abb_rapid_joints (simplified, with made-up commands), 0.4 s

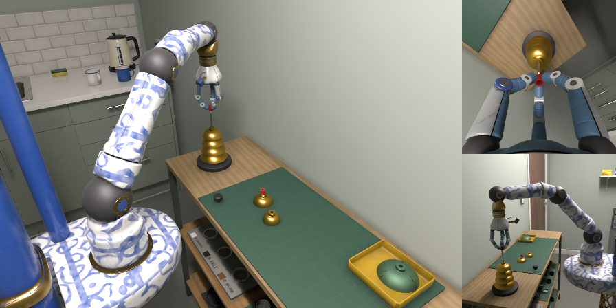R joints -20 37 22 57 -13 88 -63, 529 286 248, 0 0 -100, -19 98 0, 11, tips 0 -13 147, 12 7 146, -12 7 146. Torso joints 517. Base. Camera -52 -680 706, 49 71 -51, 81 -58 -3
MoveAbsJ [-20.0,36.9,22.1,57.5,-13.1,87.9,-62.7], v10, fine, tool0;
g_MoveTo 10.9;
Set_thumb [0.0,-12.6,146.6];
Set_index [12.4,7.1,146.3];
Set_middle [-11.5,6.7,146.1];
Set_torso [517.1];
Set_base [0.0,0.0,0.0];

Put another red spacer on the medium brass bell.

MoveAbsJ [-19.7,36.5,22.1,59.7,-13.3,86.0,-62.9], v30, fine, tool0;
g_MoveTo 0.0;
Set_thumb [0.0,-3.9,142.5];
Set_index [1.7,1.3,140.4];
Set_middle [-0.2,1.3,139.7];
Set_base [0.2,0.1,0.0];
